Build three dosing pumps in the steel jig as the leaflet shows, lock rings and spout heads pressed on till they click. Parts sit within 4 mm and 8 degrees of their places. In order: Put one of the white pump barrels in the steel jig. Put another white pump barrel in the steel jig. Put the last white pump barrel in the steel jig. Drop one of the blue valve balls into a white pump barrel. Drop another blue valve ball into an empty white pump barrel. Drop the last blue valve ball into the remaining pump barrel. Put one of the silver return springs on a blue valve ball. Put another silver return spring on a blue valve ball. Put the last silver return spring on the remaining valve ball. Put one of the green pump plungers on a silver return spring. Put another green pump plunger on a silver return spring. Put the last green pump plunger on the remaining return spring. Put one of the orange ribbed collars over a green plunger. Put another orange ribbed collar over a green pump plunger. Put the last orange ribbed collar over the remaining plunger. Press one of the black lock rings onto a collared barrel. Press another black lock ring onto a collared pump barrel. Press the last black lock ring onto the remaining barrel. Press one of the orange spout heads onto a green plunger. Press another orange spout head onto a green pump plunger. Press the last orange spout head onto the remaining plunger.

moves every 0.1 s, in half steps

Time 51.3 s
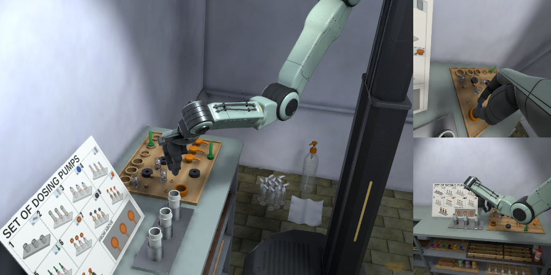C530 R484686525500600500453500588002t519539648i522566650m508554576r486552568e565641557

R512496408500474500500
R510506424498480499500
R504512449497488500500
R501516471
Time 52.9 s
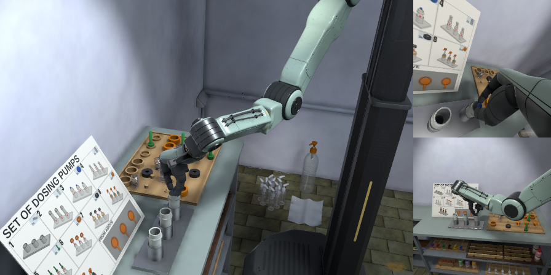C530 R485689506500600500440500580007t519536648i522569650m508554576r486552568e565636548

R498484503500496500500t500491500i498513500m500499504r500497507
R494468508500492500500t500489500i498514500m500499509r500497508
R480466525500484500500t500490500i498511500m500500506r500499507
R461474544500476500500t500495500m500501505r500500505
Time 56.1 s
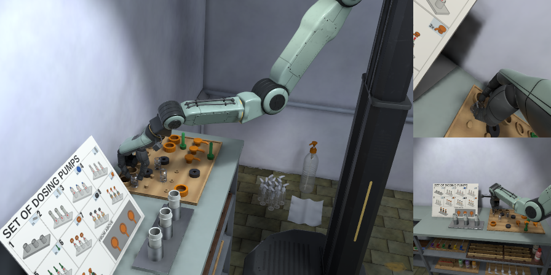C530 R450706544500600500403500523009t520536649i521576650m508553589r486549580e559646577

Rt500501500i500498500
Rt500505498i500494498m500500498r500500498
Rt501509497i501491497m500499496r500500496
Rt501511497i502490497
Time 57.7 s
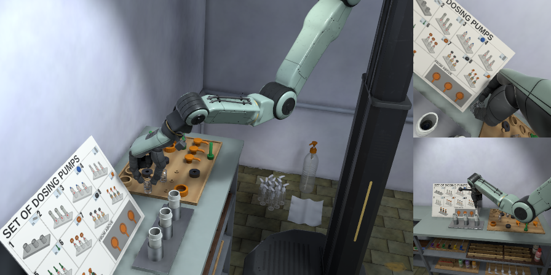C530 R467682505499600500401499513008t520537648i521574650m508553577r486551568e563642561

R528472405500494500500
R527474404498494499500
R525478403500494497500
R524484401500494500500
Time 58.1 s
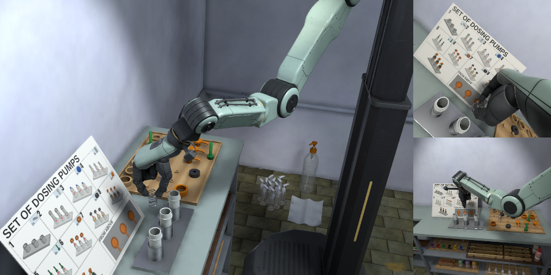C530 R473677483500600500400500509008t520537648i521574650m508553577r486551568e561634549

R520490403500494500500
R516498416
R510506434497496500500
R507516459
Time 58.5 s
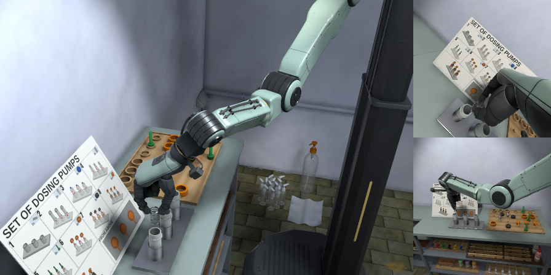C530 R476678466500600500400500506008t520537648i521574650m508553577r486551568e560624537

R504520481
R502512494
hold
hold
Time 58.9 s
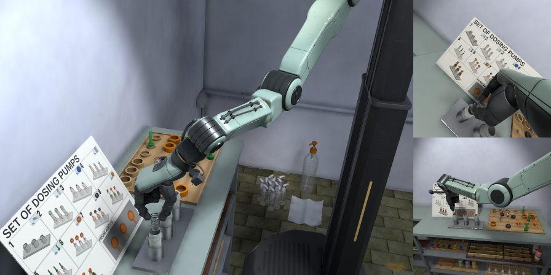C530 R476680464500600500400500505008t520537648i521574650m508553577r486551568e560622535

hold
hold
hold
R499500502
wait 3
R500506500500500503500
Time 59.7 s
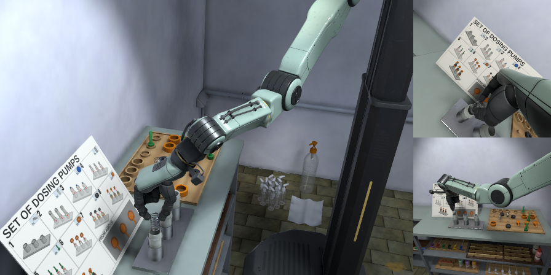C530 R476680465500600500400500505008t520537648i521574650m508553577r486551568e560622535

R500514500502500504500
R503518500
R500518500
R500524500
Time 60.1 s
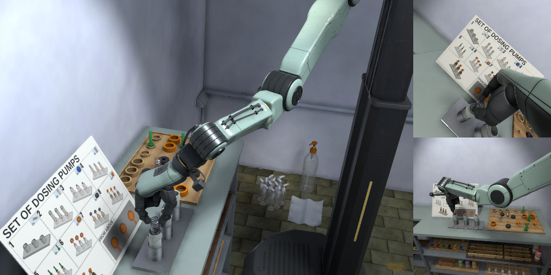C530 R476684465498600501400498505008t520537648i521574650m508553577r486551568e560622535

R499528502
R500524500
R500516500
R500508500
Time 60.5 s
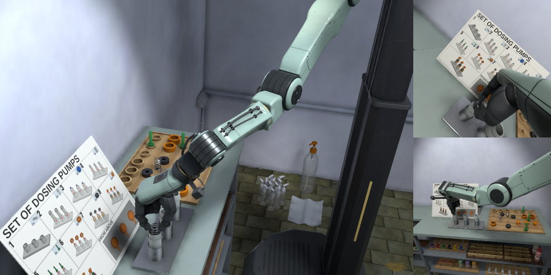C530 R476689465498600501400498505008t520537648i521574650m508553577r486551568e560621535

hold
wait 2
R500500500t501508498i501491497m500501499r500501500
Rt500503499i500497499m500500499
R500500500t500499500i500501500m500499500r500499500
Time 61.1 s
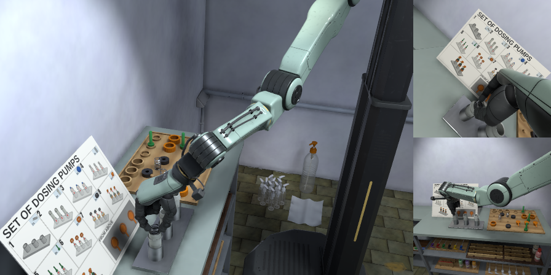C530 R476689465498600500400498505009t520536648i521575650m509553576r486551568e560621535

Rm500499501r500499500
Rt500499500i500501500
R500498500i500501500
R501484506t500497500i499503500
R501468516t500493500i499507500m500500502r500499503
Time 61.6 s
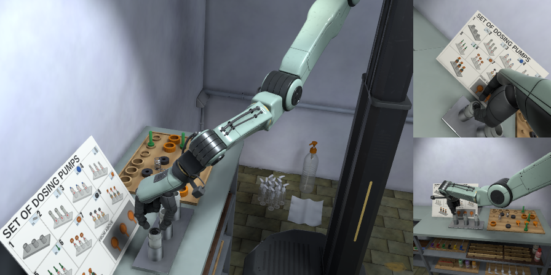C530 R476687465498600500400498505013t520533648i520578650m509553577r486550568e560622535

R498470540500502500500t500490500i499510500m500499506r500499506
R498476562500504500500i499508500m500500505r500499506
R498486582501506498500m499500507r500499507
R496492598501506498500i500502500m499500507r500499506
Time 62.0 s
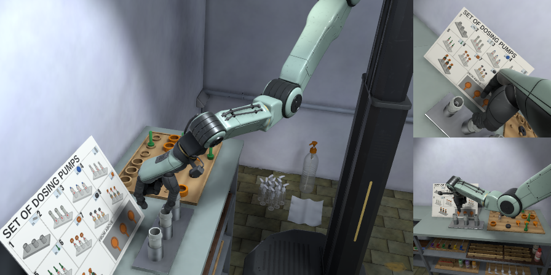C530 R476682477498600500400498508026t519525648i519587650m508552583r486549575e563632544

R495500607501506498500
R497506608501506498500r500500502
R497510608501506498500m500501502
R497514608501506498500r500500501
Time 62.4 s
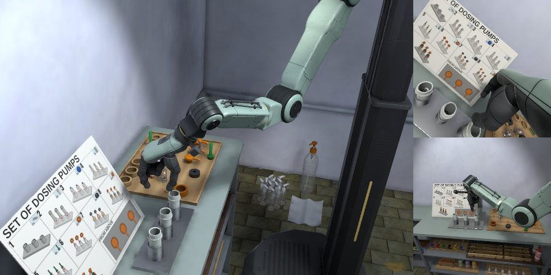C530 R475683501499600500401499512027t519524648i520589650m508552589r486548579e568644559

R497516608501506498500
R495518607501506498500
R496520605501506498500
R497522604501506498500
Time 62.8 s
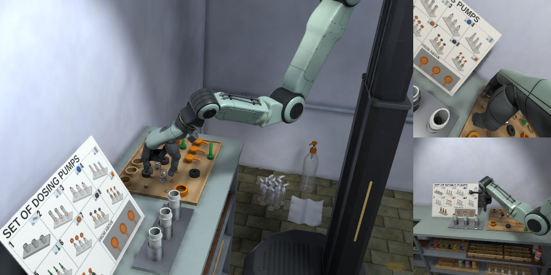C530 R474687527500600500401500517027t519524648i520589650m508553589r486548580e573651572

R496528603501506498500
R497532601502506501500
R498536589502506501500
R498538572500506500500
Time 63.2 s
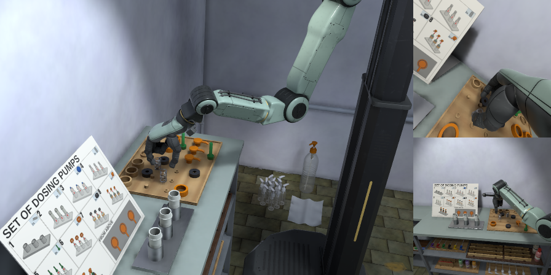C530 R474694548500600500402500521027t519524648i520589650m508553589r486548580e579656583

R497534549
R499530526
R499520512
R502510504
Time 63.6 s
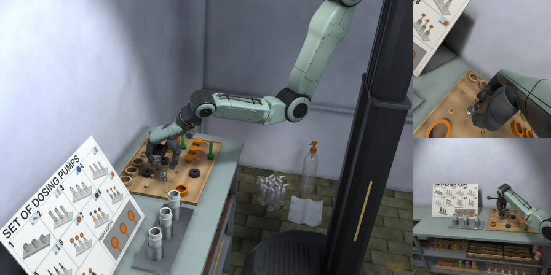C530 R473700553500600500403500522027t519524648i520589650m508553589r486548580e581657586

hold
hold
hold
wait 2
R500498497
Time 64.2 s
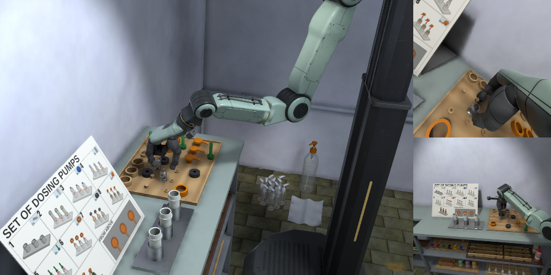C530 R473700553500600500403500522027t519524648i520589650m508553589r486548580e582657586

hold
R500500500
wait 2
R500512503t500501501i500498500
R499524504t500504501i500495500
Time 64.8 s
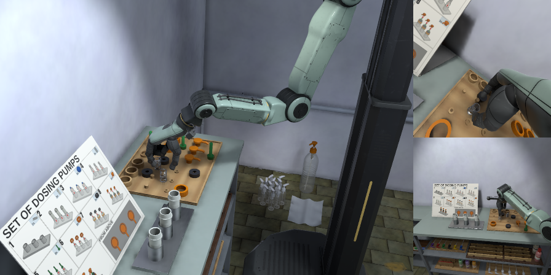C530 R473701553500600500403500522027t519525648i520588650m508553589r486548580e582657586

R499526502t500504500i500495500
R500518500t500505500i500495500
R500512500t500505500i500495500
R500508500i501494500
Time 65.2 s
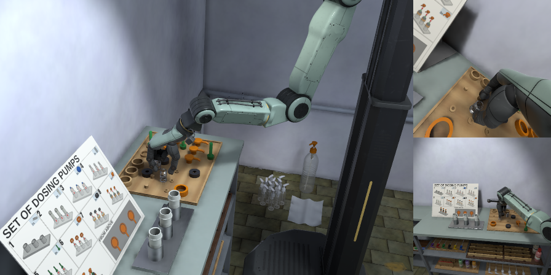C530 R473705554500600500403500522018t520530649i520582650m508553589r486548580e582657587

Rt500505500i501494500
R500500500t500505500i501494500
Rt500505500i500495500
Rt500505500i500495500
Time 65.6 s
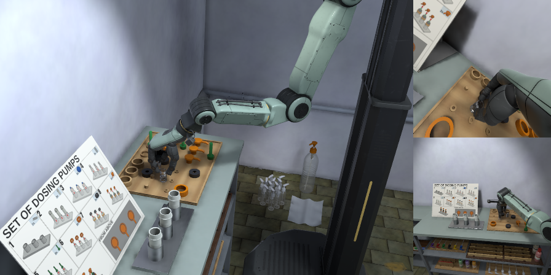C530 R473706554500600500403500522010t520535649i521576650m508553590r486548580e582657587

Rt500502499i500497499
Rt500507498i501493498m500500498r500500498
Rt501512496i502489496m500500496r500500496
Rt501513496i502488496
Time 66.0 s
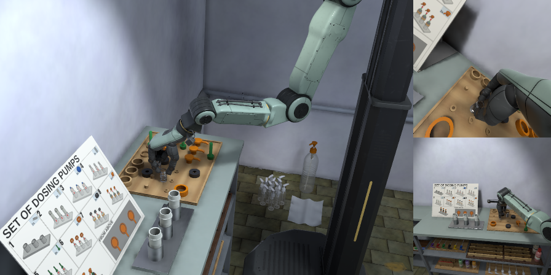C530 R473706554500600500403500522008t519537649i521574650m508553588r486548578e582657587

Rt502513496i502487496m500500496r500500496
Rm500500496r500500497
R500496500m500500496r500500497
R501480496m500500496r500501497
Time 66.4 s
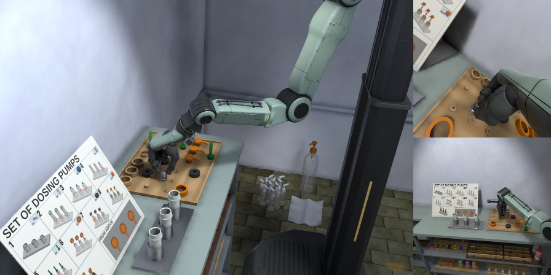C530 R473706554500600500403500522007t519537648i521574650m508553583r486548573e582657587

R500462486
R505450462t502512497m500500497r500501497
R507444439m500500497r500501497
R508444423501500498500
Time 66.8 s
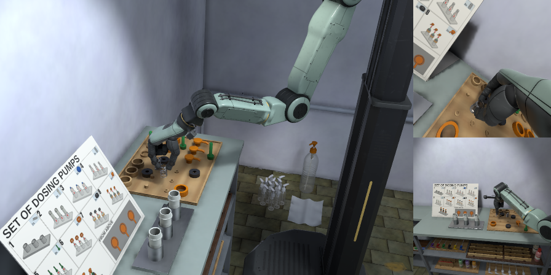C530 R474695546499600500403499522007t519537648i521574650m508553579r486550570e579656583

R510448414m500501497r500501498
R509456411
R509460411
R511462409
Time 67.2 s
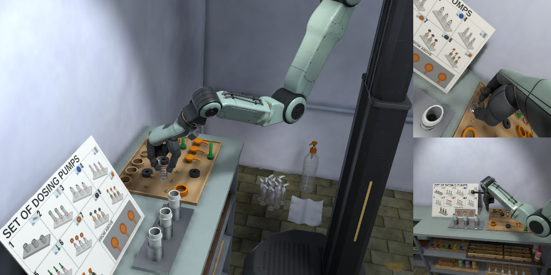C530 R476685526500600500403500523008t519537648i521574650m508554576r486551568e574652573

R512464408
R511468405
R511474405
R510480407
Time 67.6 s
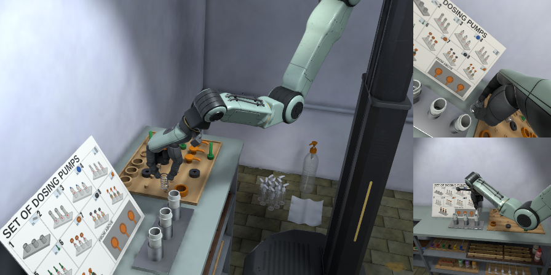C530 R478679508500600500403500523008t519537648i521574650m508554576r486551568e569645560

R511484409
R510496421
R508508437
R503516461
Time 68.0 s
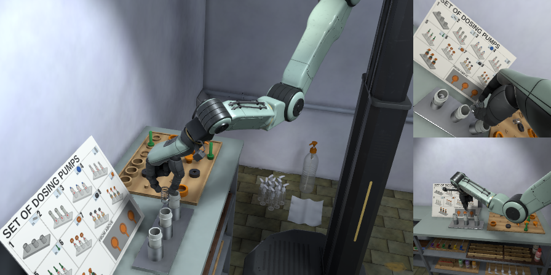C530 R480677489500600501403500523008t519537648i521574650m508554576r486551568e566637549

R502518484
R501512496
hold
hold
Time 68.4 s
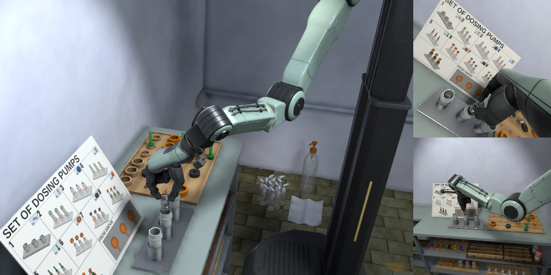C530 R481680485500600500403500522008t519537648i521574650m508554576r486551568e566636548

R502508501499500502500
R503514500
R501516498
R500518500
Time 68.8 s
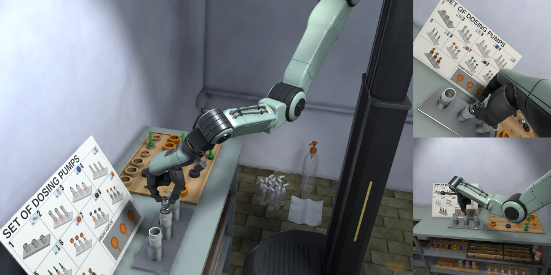C530 R481683485499600500403499522008t519537648i521574650m508554576r486551568e567637548

R500524500
R500528500
R500524500
R499516502
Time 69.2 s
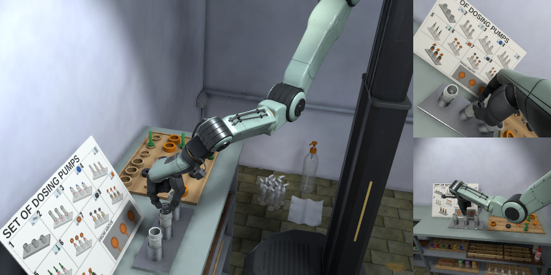C530 R481688485499600500403500522008t519537648i521574650m508554576r486551568e567638548

R499508502
hold
hold
hold
R500500500502500501500t502506499i501494499
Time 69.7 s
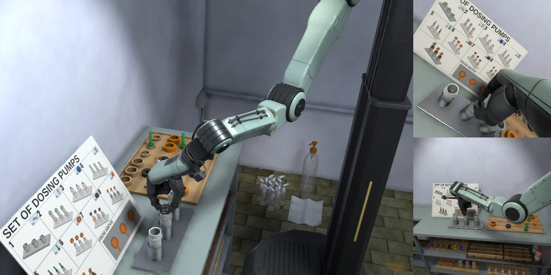C530 R481689485499600500403499522008t519537648i521574650m508554576r486551568e567638549

R500502500t499500500i500499500
Rt500499500i500501500
hold
Rt500499500i500501500
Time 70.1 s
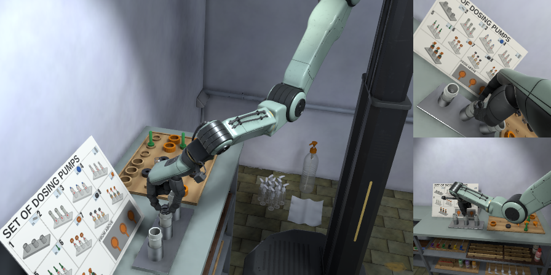C530 R481690485499600501403499522011t519535649i521575650m508554576r486551568e567638548

R502496501
R501482506t500495500i499505500m500500501r500500501
R497468515t500492500i498509500m500501504r500498506
R491468543t500490500i498511500m500498508r500499506
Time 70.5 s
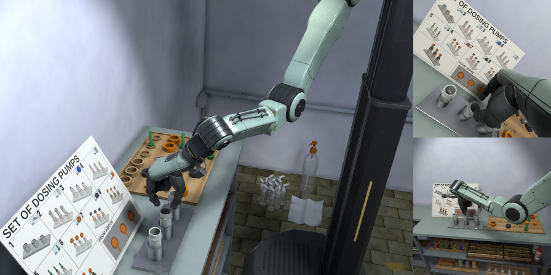C530 R481686487499600500403499522018t519530649i520580650m508554577r486550570e567638549

R488476575t500494500m500498509r500499507
R484486594m500499507r500499506
R481494602m500501504r500499505
R482502605m500500503
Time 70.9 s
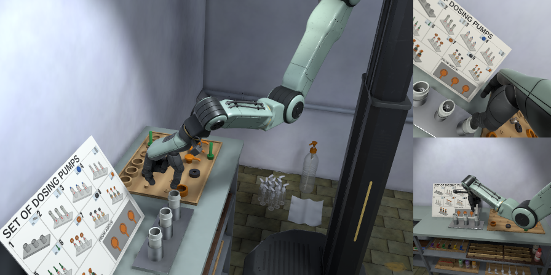C530 R477682506499600500403499522027t519524649i519588650m508553587r486548578e569645561

R483506603
R483510603m500500502r500500501
R482512605
R482516605501500498500
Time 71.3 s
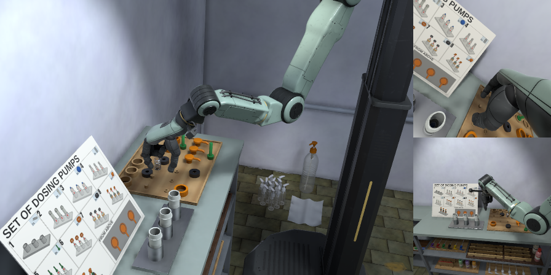C530 R474684529499600500402499522027t519524649i519588650m508553589r486548580e573651573

R483518603
R483522603500502500500
R482524600
R484528599
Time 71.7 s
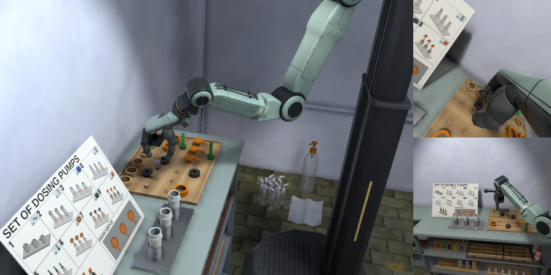C530 R470689552500600500403500523027t519524649i519588650m508553589r486548580e576655584

R484532594
R486536581
R489538563
R492534539500500500500
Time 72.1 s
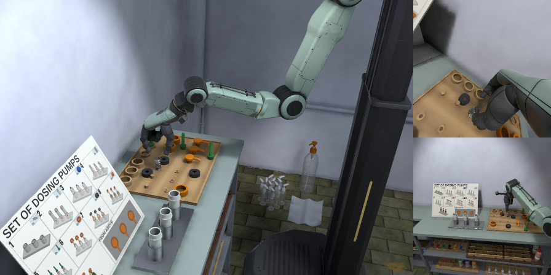C530 R467696570500600500403500523027t519524649i519588650m508553589r486548580e578657590

R497526518
R500516507
hold
hold
hold
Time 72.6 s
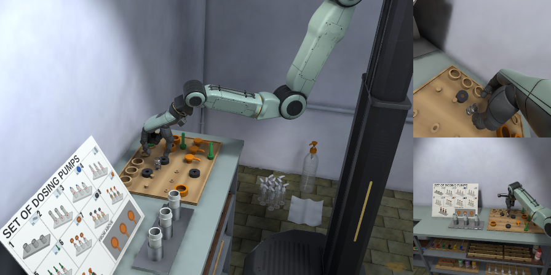C530 R466700572500600500403500523027t519524649i519588650m508553589r486548580e579657591

R501512498t500503500i500495500
R501524498t501505500i501493500
R501524498i501493500
R500518500t500504500i501493500
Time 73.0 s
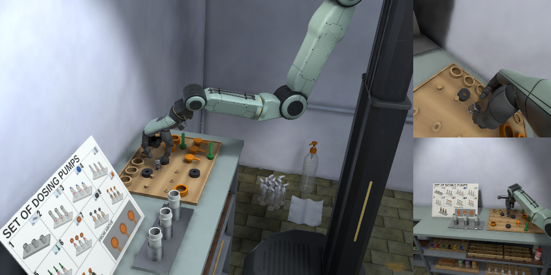C530 R467704572500600500403500523020t520528649i520582650m508553589r486548580e580657591

R500512500t500504500i501493500
R500508500t500504500i501493500
Rt500504500i501493500
Rt500504500i501494500
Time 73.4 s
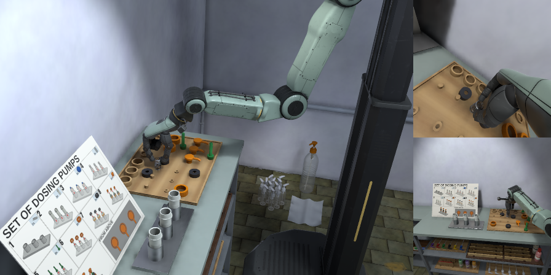C530 R466706572500600500403500523012t520533649i521574651m508553589r486548580e580657591

Rt499500500i500498499
Rt500505499i500494498m500500499r500500499
Rt501510497i501490496m500500496r500500496
Rt502514496i502487496
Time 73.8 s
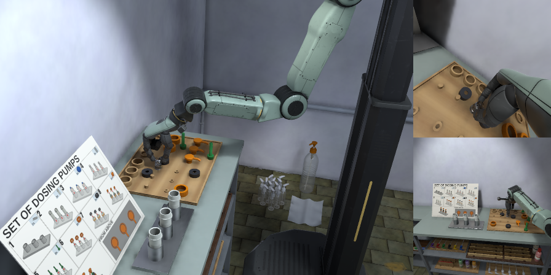C530 R466706572500600500403500523010t519533649i521572650m508553588r486548578e580657591

Rt501513497m500500496r500500496
Rm500500496r500500497
Ri502487496m500500496r500500497
Rm500500496r500501497
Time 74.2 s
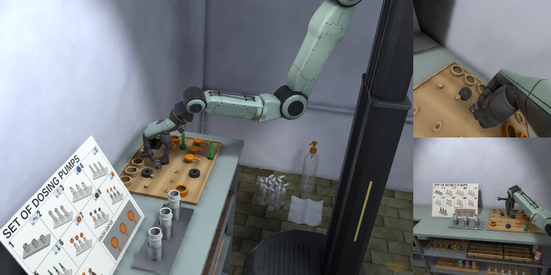C530 R466706572500600500403500523009t520534648i521571650m508553582r486548574e580657591

R500496500
R500482500m500500496r500501497
R502464494
R509450474m500500497r500501497
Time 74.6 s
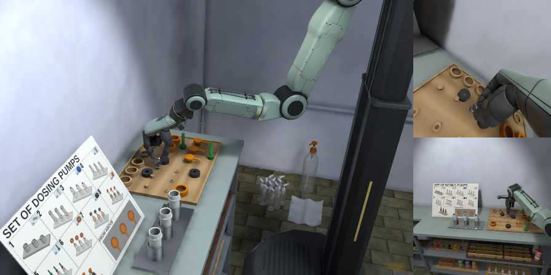C530 R467702571500600500403500523009t520534648i521571650m508553578r486550570e580657591

R515446452
R520450431
R522456417501500498500m500501499r500501499
R524462411
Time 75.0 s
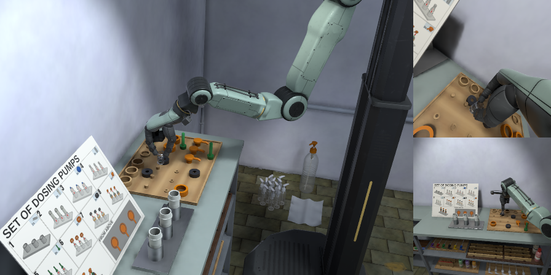C530 R471691557500600500403500523009t520534648i521571650m508554576r486551568e578656586

R525464410
R528470409
R526472408
R526474408
